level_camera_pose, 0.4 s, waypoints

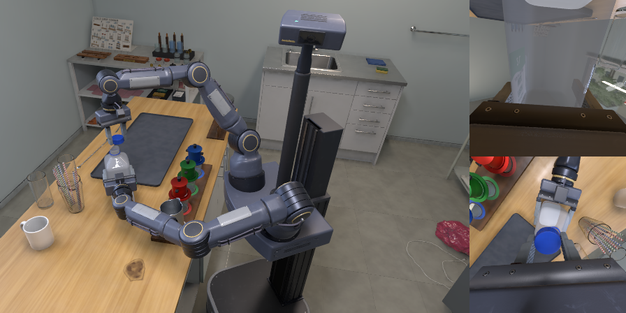R -395 683 1061, 0 100 -2, -76 -1 -65, 43. L -417 840 1073, -36 1 93, -93 0 -36, 89. Base. Camera 992, 3 57 82, 100 -6 0
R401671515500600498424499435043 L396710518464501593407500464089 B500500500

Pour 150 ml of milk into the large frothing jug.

R423678506504600493419499441038 L400701513465498594407486466086
